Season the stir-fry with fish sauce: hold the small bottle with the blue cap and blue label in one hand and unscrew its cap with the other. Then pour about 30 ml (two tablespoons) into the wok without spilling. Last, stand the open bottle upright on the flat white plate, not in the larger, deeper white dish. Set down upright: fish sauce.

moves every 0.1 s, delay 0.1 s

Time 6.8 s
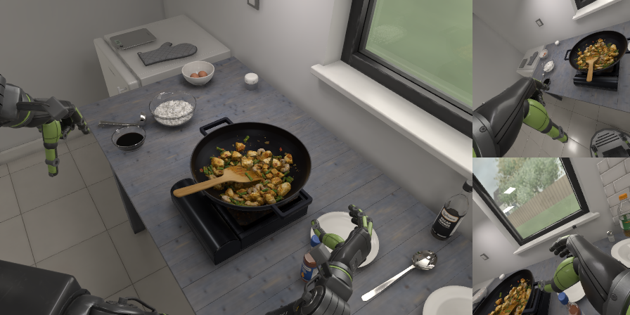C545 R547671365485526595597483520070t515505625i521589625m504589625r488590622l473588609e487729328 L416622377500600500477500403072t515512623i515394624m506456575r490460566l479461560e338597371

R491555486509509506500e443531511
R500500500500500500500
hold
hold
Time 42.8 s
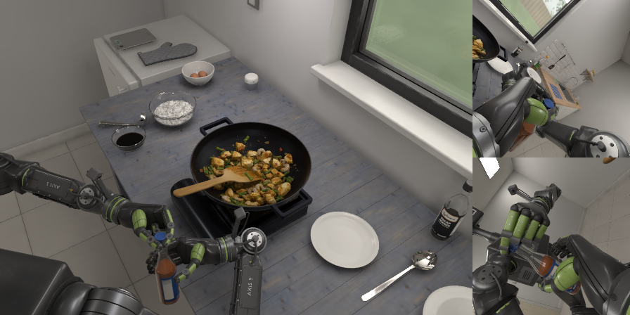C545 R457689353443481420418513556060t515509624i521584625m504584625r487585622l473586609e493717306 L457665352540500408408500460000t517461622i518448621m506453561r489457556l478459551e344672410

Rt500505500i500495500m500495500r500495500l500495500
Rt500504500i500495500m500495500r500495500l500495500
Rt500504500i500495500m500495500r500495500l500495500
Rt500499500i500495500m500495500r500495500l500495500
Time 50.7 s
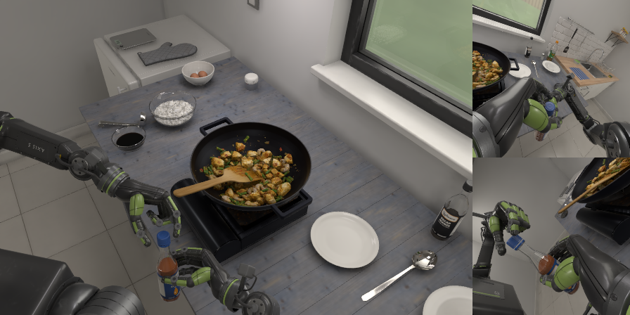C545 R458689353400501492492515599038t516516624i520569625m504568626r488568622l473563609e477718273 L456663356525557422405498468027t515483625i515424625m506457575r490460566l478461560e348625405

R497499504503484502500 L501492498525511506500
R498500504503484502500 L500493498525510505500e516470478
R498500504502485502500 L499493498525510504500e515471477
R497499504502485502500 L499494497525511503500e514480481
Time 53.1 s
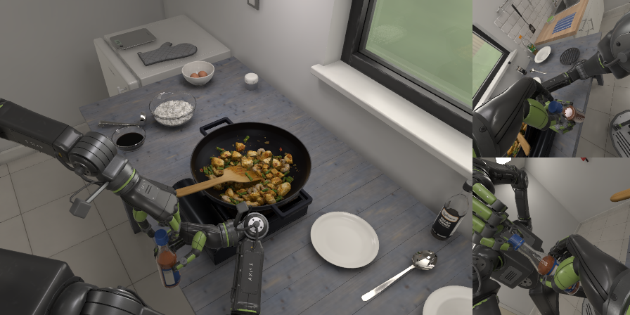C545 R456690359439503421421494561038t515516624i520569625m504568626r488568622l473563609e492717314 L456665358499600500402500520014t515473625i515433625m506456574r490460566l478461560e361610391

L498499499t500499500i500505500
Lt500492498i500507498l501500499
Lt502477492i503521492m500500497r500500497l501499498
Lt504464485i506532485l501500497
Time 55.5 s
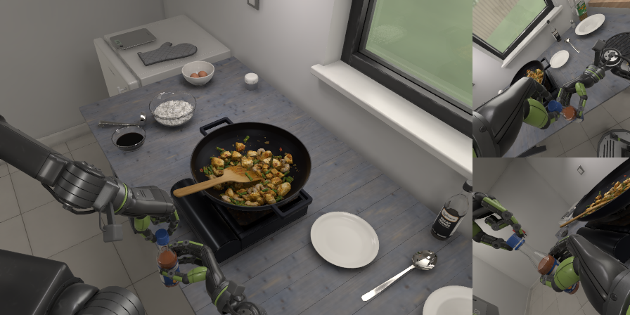C545 R458690359403503522522494597038t516516624i520569625m504569626r488568621l473563609e457722267 L456664358500600499414500448010t515470624i516435625m507455562r489458556l478458551e365595373

R498499498501511500500 L499499500501493500500
R499499500501507501500 L499499501500496500500
L499500501
R499499501500500500500
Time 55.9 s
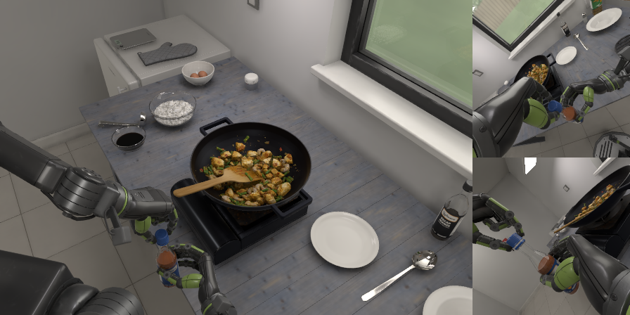C545 R457690358407502536536494593038t516516624i520569625m504569626r488568621l473563609e449722265 L456664357500600500420500441010t515470624i516435625m507455562r489458556l478458551e366594371

hold
hold
Rt500541486r500495499
hold
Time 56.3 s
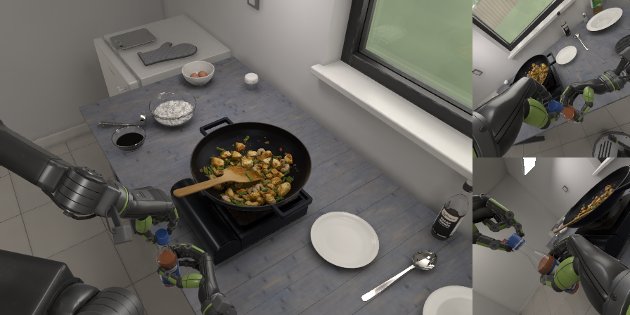C545 R458690358407503536536494593038t516516624i520569625m504569626r488568622l473563609e450722265 L456664357500600500419500441010t515470624i516435625m507455562r489458556l478458551e366595371

L499500502
hold
hold
hold
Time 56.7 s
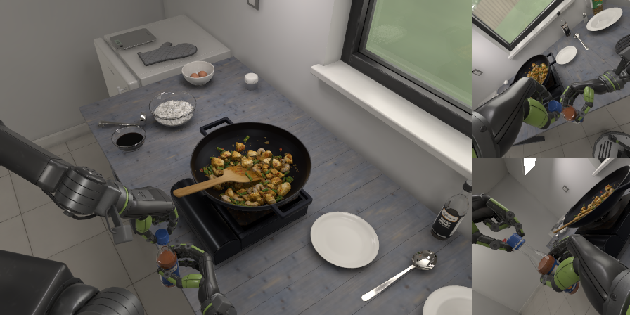C545 R458690358407503536536494593038t516516624i520569625m504569626r487568622l473563609e450722265 L456664358500600499419500441010t515470624i516435625m507455562r489458556l478458551e366595371

Lt503480493i503520493
Lt500501500i500501500
Lt500502500i500498500
Lt500503500i500496500
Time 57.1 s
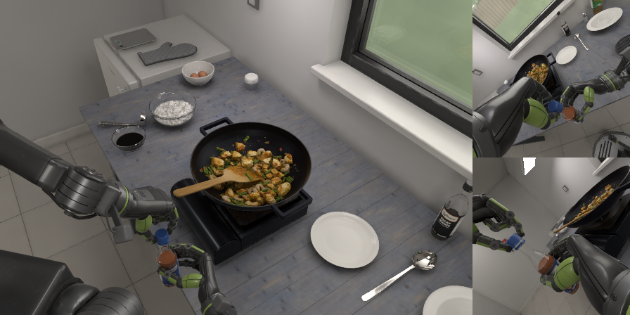C545 R457690358407503536536494593038t515516624i520569625m504569626r487568622l473563609e450722265 L456664358500600499419500441013t515473625i516435625m507455562r489458556l478458551e366595371

Lt500509500i500490500m500501503r500501502l500501501
Lt500509499m500501506r501503503l501503503
Li499496500m500500507r500502506l500501504
Lt500501500m500500506r500501504l501501503
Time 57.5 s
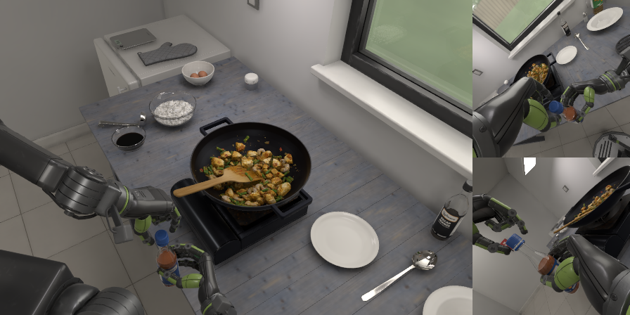C545 R457690358407503536536494593038t515516624i520569625m504569626r487568622l472563609e450722265 L456665358500600500419500441026t515482624i516425625m507456568r490460559l478460553e366595371

Lt500498501m500500505r500500503l501501506
L499498500m500501504r500500502
R499499501500497500500 L499498500500502500500r500500502
R499499501500492500500 L498498500500505500500r500500502
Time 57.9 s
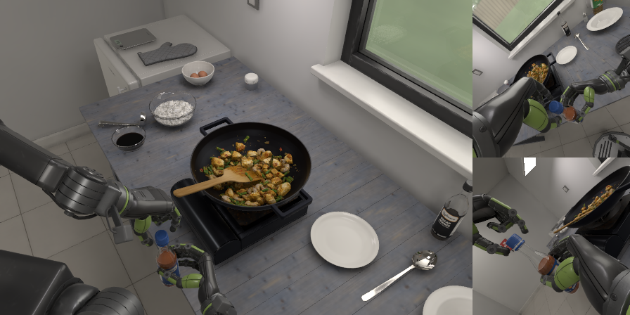C545 R457690358407502535535494593038t515516624i520569625m504569626r487568622l472563609e451722265 L456664358500600500419500441024t515480625i515426625m507457573r490460563l479461559e366595372

R499499502500487500500 L499499500500508500500m500500501r500500502
R499499504500483500500 L499499501500511500500r500500502
R499499505500480499500e542498517 L499499501500513499500
R499499504500479499500 L499499501500514499500
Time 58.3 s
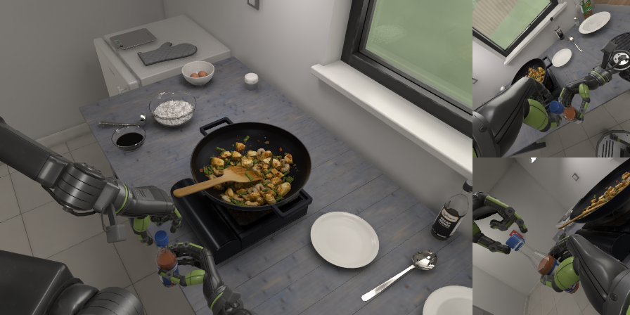C545 R457690358401502515515494599038t515516624i520569625m504569626r487568622l472563609e465722271 L456664358500600500412500453024t515480625i515426625m507457574r490460565l479461559e364597377

R498499503499479500500 L499500500500514500500
R498499503500480500500 L498500500500513500500
R498499503500480499500 L498499500500513500500
R497499503500480499500 L499499499500514500500
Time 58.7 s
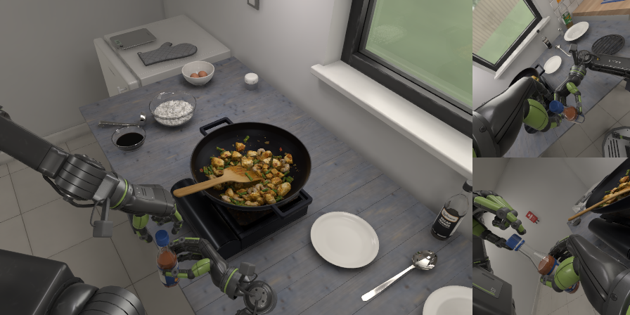C545 R457690359401502483483494598038t515516624i520569625m504569626r487568622l472563609e480721282 L456664358500600500404500472024t515480625i515426625m507457574r490460566l479461559e362602383

R497498503500480500500 L499499500500514500500
R497498503500480500500 L498499500500513500500
R497499503500479499500 L498499499500513500500
R496499502500479499500 L499499498500514500500
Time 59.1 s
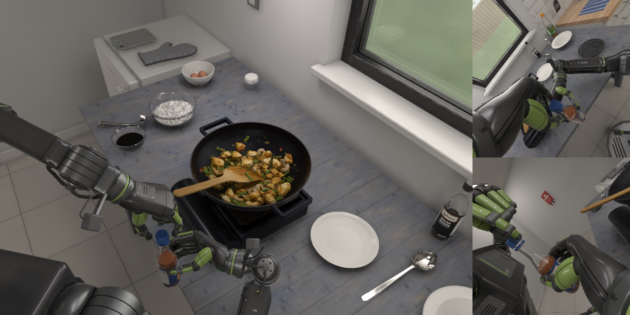C545 R457690359411502454454494589038t515516624i520569625m504569626r487568622l472563609e489719296 L456664358500600500400500492024t515480625i515426625m507457574r490460566l479461559e362608390

R496498501500480500500 L499500499500513500500
R496498501500480500500e510494531 L499499499500513499500
R496499501500482500500e508494528 L498499499499512499500t500494500i500505500
R496499501500485499500 L498499499499510500500
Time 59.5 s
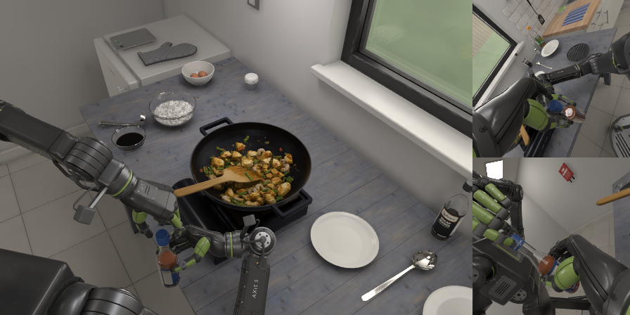C545 R457690359429502429429494570038t515516624i520569625m504569626r487568622l472563609e493717309 L456664358500600500401500512023t515480625i515426625m507457574r490460566l479461559e362614395

R497498500500490499500 L499499499500507500500t500494500i500505500
R498498499m501485494 Lt500495500i500505500
Lt500495500i500505500
R498498499501500500500 L498499498t499495500i500505500
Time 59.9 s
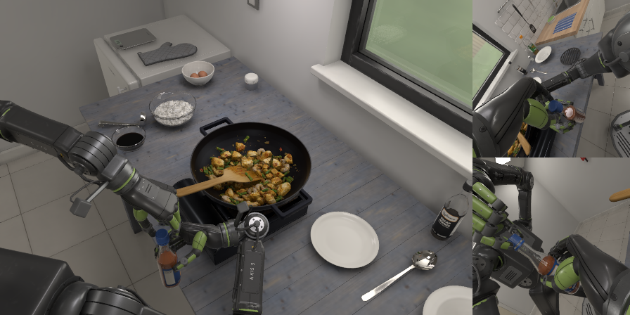C545 R456690359439502421421495561038t515516624i520569625m504569626r487568622l472563609e493716313 L456664358500600500402500520013t515473625i515432626m507457574r490460566l479461559e363617396

Lt500494498i501506498
Lt502481494i503518494m500500498r500499498l500499498
R499499500500503500500 L498499500500498500500t503470488i505529488m500500497r500500497l501500497
R500499499500507500500 L498499499500496500500t504465484i506533485m500500497r500500497l501500497
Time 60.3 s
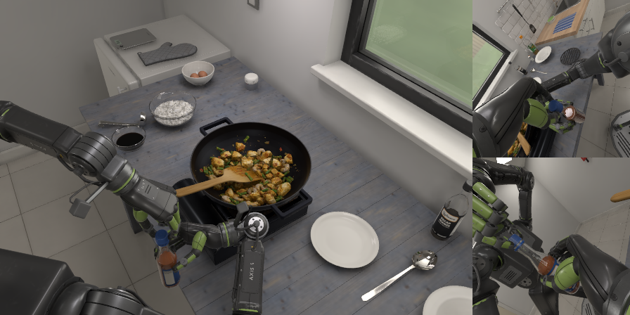C545 R456690359438503421421494561038t514516624i520569625m504569626r487568622l472563609e493716313 L456664358500600500402500520010t515470624i516435625m507457573r490460564l479461558e362616396

R501499497500512500500 L499499498500493500500t504465484i505534484m500500497r500500497l501499497
R501499497499516500500 L499498498500490500500i505535484m500500497r500500497l501500498e499485490
R501499497499517500500 L498498499500488500500t506465484i506535483m500500497r500500497l500500498
R501498497500518500500 L498498499500487500500t507464483i505536482m500500497r500499497l500500498
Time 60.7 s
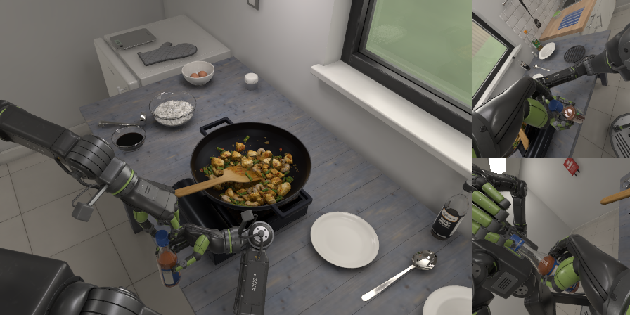C545 R457690359424503435435494575038t514516624i520569625m504569626r487568622l473563609e492717302 L456664358500600500400500508008t513469624i517435625m507457569r490460561l479461555e362611392

R501499498500519500500 L498498500500488500500t509464482m500500497r500499497l500500498
R501499497500519500500 L498498500500488500500m500500497l500499498
R501499497500518500500 L498498500500488500500i506536482m500500497r500499498
R500498497500518500500 L499498499501488500500
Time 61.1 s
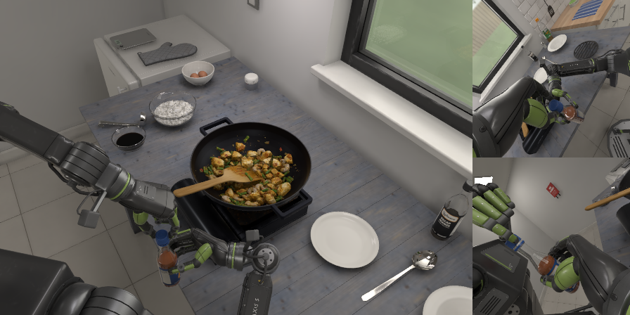C545 R457690359408503461461494592038t515516624i520569625m504569626r487568622l473563609e487719290 L456664358500600499401500487008t515469624i516435625m507457565r490459557l479460552e362605387

R500499497500518500500 L499498499501488500500
R500499496500518500500t503541487l499499500e479503472 L498498499500488500500m500499499r499499499l500499499
R500499496500518500500e477502473 L498498499500488500500
R499498497500519500500e474502474 L498498499500487500500
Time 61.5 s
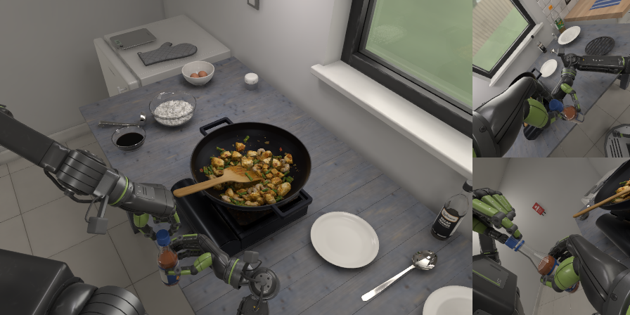C545 R457690359401503484484494599038t515516624i520569625m504569626r487568622l472563609e478720278 L456664358500600499404500472008t517469624i515435625m507456563r490458556l478459551e362601382

R499498497500518500500 L498499499500488500500t503464483m500499499r500499500
R499498497500518500500l500501500 L498499499500488500500
R499498497500518501500 L499499500501488500500
R498499497500518500500 L499499500501488500500
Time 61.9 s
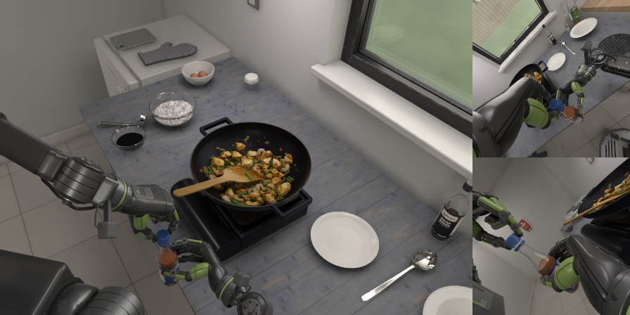C545 R458690359401503512512494599038t515516624i520569625m504569626r487568622l472564609e464721269 L456664358500600500411500454009t518469624i515435625m507455562r490457556l478459551e364597376

R498499497500517500500l501499500 L499499500500489500500
R498498498500513500500 L499499500500491500500t501464483
R498498499500508500500 L499499500500494500500
R499499500500504500500
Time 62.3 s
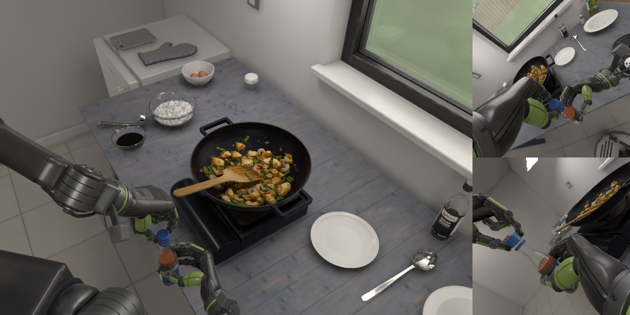C545 R457690359406503534534494594038t515516624i520569625m504569626r487568622l473563609e452721263 L456664358500600500419500441009t518469624i515435625m507455562r490457556l478459551e366595372

hold
hold
hold
hold
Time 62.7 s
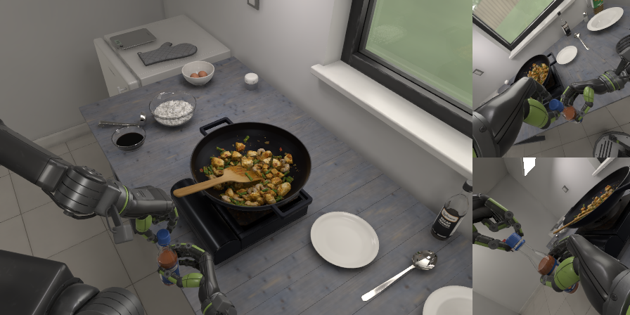C545 R458690359407503536536494593038t515516624i520569625m504568626r487568622l473563609e451721263 L456664358500600500420500441009t517469624i515435625m507455562r490457556l478459551e366595371

hold
R497499501
hold
hold
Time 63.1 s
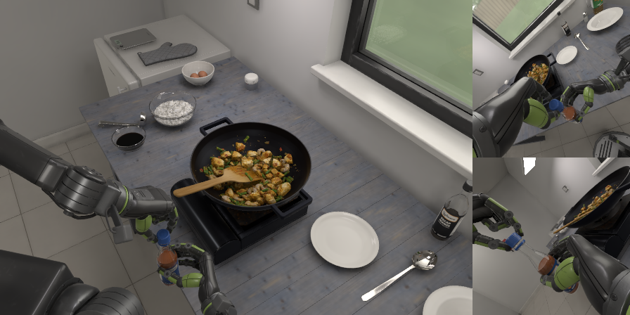C545 R457690359407503536536494593038t515516624i520569625m504569626r487568622l473563609e451721263 L456664358500600500420500441009t517469624i515435625m507455562r490457556l478459551e366595372

hold
L499498501
L499496501
L499495500
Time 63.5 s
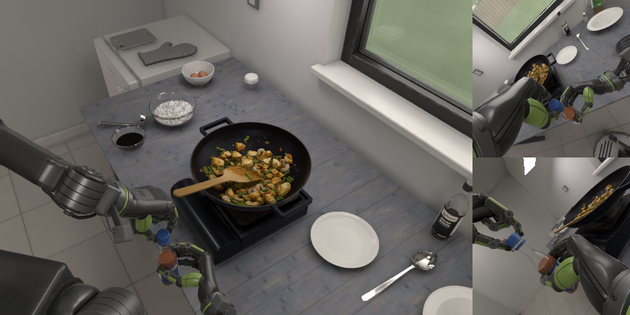C545 R457690359407502536536494593038t515516624i520569625m504568626r487568622l473563609e451721263 L456664358500600500420500441009t517469624i515435625m507455562r490457556l478459551e366595372

L499495500
L499494500
L498494500t502465483
L498496500
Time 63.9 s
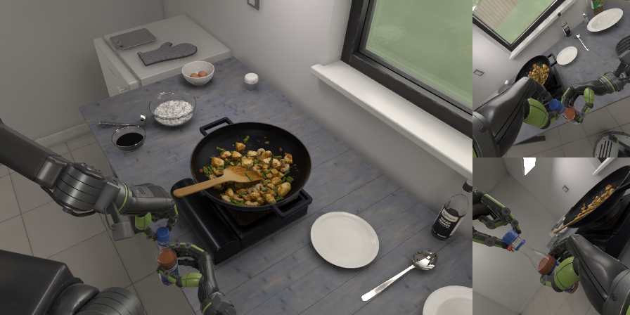C545 R457690359407502536536494593038t515516624i520569625m504568626r487568622l473563609e451721263 L456661358500600500420500441009t517469624i515435625m507455562r490457556l478459551e365594372

L499498501
hold
hold
hold
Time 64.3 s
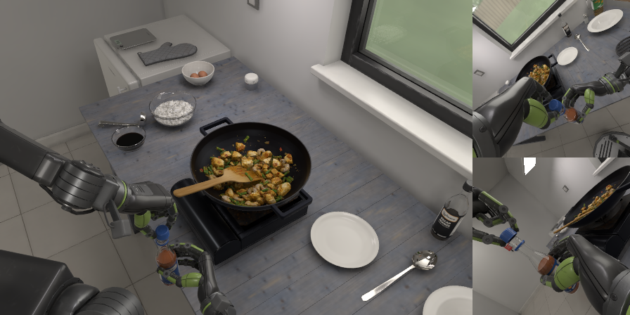C545 R457690359407503536536494593038t515516624i520569625m504568626r487568622l473563609e451721263 L456661358500600500420500441009t515469624i515435625m507455562r490457556l478459551e365594372

L498495500
R500498500 L498490500
R505496500500501500500 L499487500
R512494499500503499500 L499487500
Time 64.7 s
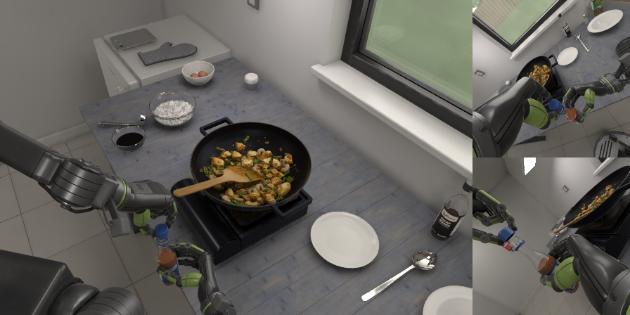C545 R458689359407503536536494593038t515516624i520569625m504568626r487568622l473563609e452721263 L456658358500600500420500441009t515469624i515435625m507455562r490457556l478459551e365594372

R524491498501506498500 L499490500
R535487496501509497500 L499494501
R544483495502511497500e519495500 L501498502500502500500
R549482495502512497500 L503502504500505500500
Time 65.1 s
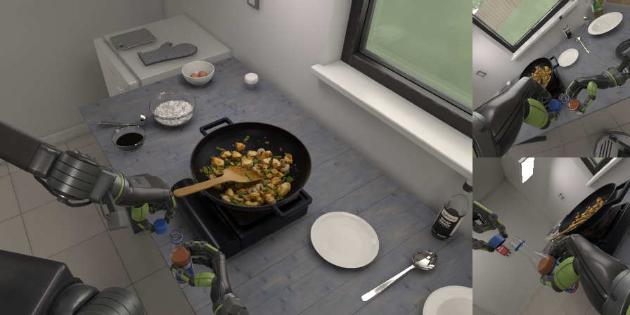C545 R473684358412506548547491588038t515516624i520569625m504568626r487568622l473563609e458720263 L456655358500600500419500442009t515469624i515435625m507455562r490457556l478459551e364594372

R551482496502513497500 L507507507500509500500
R551481496502513496500 L511511510500513499500
R551481498502513496500 L513513512500516499500
R550482501501513495500e526492504 L515514513500517500500
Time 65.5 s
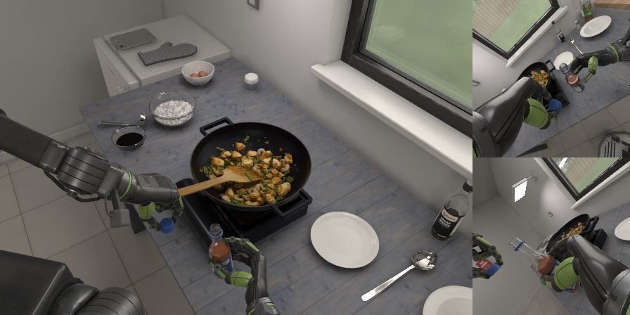C545 R494678356422508562561486578038t515516624i520569625m504568626r487568622l473563609e468718266 L460659361500600500411500454009t515469624i515435625m507455562r490457556l478459551e366600379

R547484511501514493500e529491507 L516515513500518500500
R541486522502513491500e529492512 L515515512500518499500
R533490534502512488500 L514520512500518499500
R524493543501510486500 L513527512500517500500
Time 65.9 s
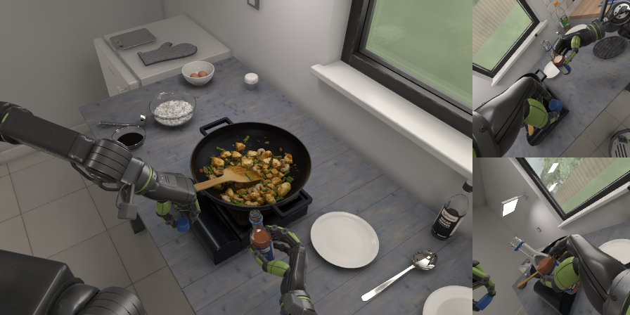C545 R514672363436514576572476565038t515516624i520569625m504568626r487568622l473563609e481714271 L468665366500600500402500480009t515469624i515435625m507455562r490457556l478459551e371612388

R517496548500509486500 L510538509500515500500e514540518
R514498549500509486500 L506546505500512499500e511546519
R512498549500509485500 L501551501500509499500e509551519
R511497548500508485500 L498551498500506500500e507554516
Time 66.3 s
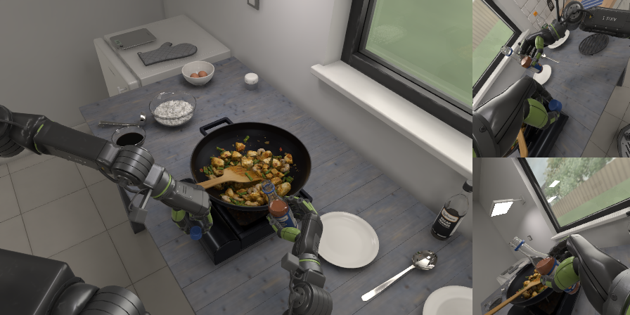C545 R523671384451526583574461555038t515516624i520569625m504568626r487568622l473563609e493710280 L472683370500600500400500501009t515469624i515435625m507455562r490457556l478459551e375632397

R511497549500508485500 L498550498500505500500e507554511
R512499549500508486500 L498550498500506499500e503555508
R512498549500508486500 L498551498501506499500e504554504
R511498549501508485500 L498551498501505500500e502554499
